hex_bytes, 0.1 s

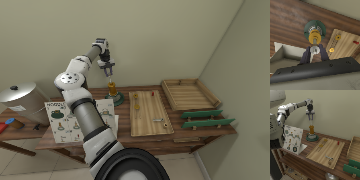R -208 403 614, 0 100 0, 85 0 53, 29. Base. Camera 703, 0 69 73, 100 0 0

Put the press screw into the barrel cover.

7FF7FF805801803A9FFFA800800800
